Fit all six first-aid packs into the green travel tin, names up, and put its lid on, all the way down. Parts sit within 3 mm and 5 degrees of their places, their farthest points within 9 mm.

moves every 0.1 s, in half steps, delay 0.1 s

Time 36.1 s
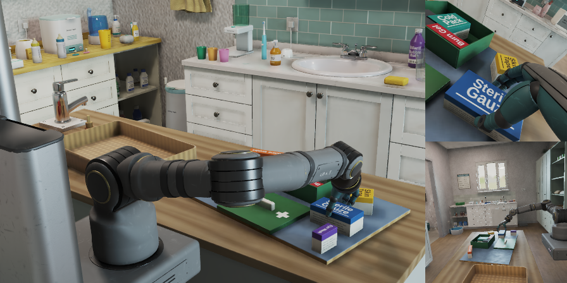C520 R568650544477594524572500570054t513506605i517573606m503571605e507592461

Ri500497500m500501500
Ri500496500
Rt500502500i500501500m500499500
Rt500506500i500499500m500498500
hold
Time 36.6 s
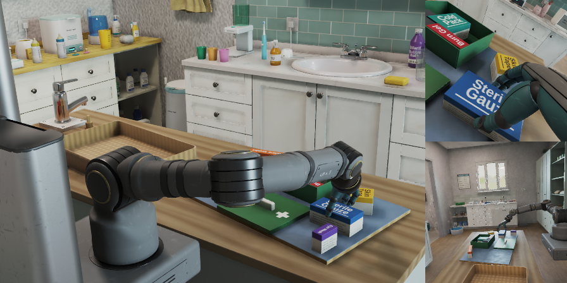C520 R568650544477594524572500570054t513504605i517570606m503572605e507592461

R500500503t500505500m500498500
R500484503i500497500m500497500
R500464503
R503438505500506500500
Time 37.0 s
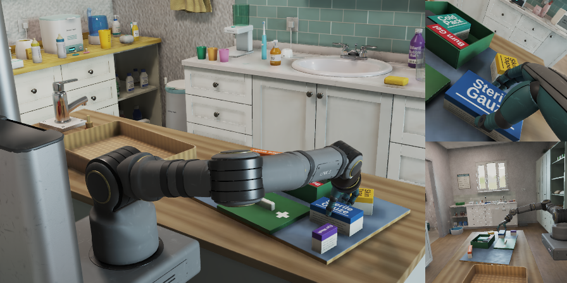C520 R568649544477594524572500570052t513506605i517571606m503571605e507592461

R503422510500512500500
R504428521500524500500e478436503
R504446531500536500500e476428514
R506466541500542500500
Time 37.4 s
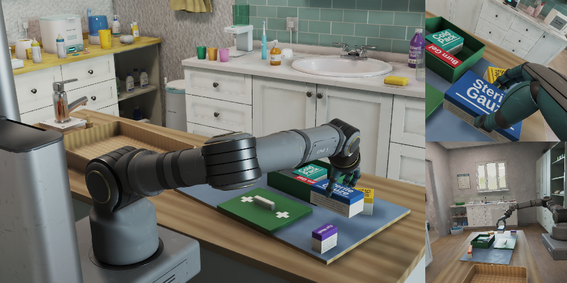C520 R568637545479594525577500564052t513506605i517571606m503571605e505583462

R505478545500544500500
R505486545500544500500
R505490545500546500500
R505494542500546500500
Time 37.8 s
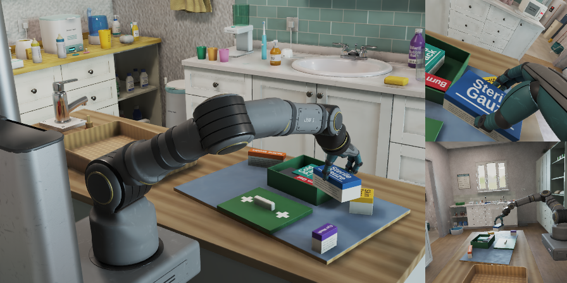C520 R569631553486594530591500541052t513506605i517571606m503571606e502570471

R505496542500546500500e472440575
R505498542500544500500e474454571
R505500542500544500500e480466568
R505500542500544500500e482476565
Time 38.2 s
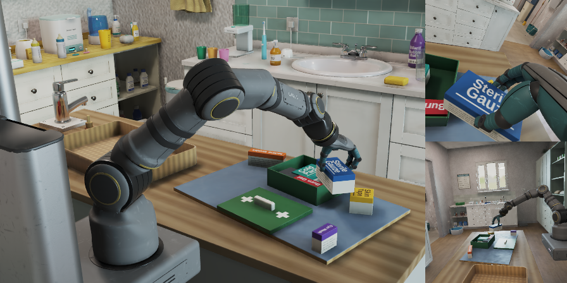C520 R570630560495595532599500514052t513506605i517571606m503571606e498560486

R505500542501546498500e487486559
R505502542500546497500
R505502542498546499500
R505502542500544500500
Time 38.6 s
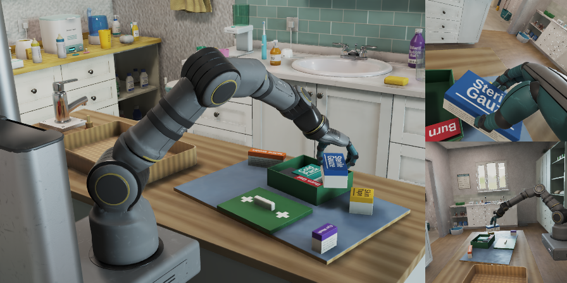C520 R570630567505594532599500485052t513506605i517571606m503571606e497558498

R507504543500544500500
R505504545500544500500
R506506548500546500500
R506506551498544499500
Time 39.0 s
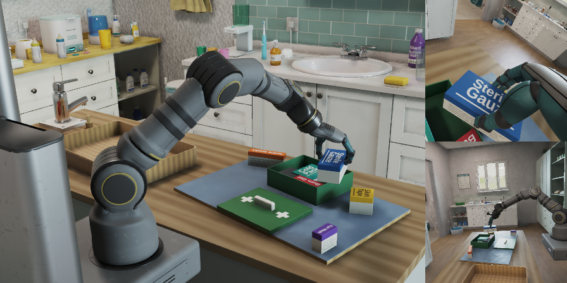C520 R571630575514594530591500458052t513506605i517571606m503571606e499563510

R508510552498544499500
R506514553500542500500
R506518551500540500500
R505522542500532500500
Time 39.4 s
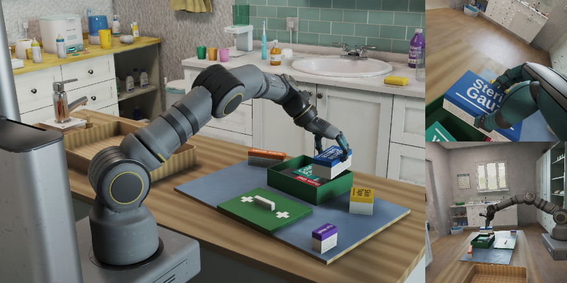C520 R572631583521595524575500434052t513506605i517571606m503571606e500573524

R505524529498522499500
R506516518
hold
R506504505501500498500
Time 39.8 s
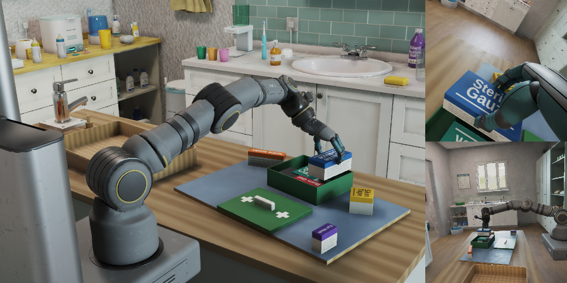C520 R572635589525595520564499423052t513506605i517571606m503571606e499584535

hold
R505502504
hold
hold
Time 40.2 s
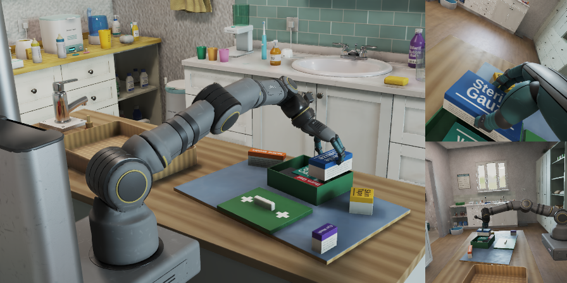C520 R572635589526594521564499423052t513506605i517571606m503571606e499584535

R505504507
R505504507499500502500
R505506507
R503508505499500504500
R503512505
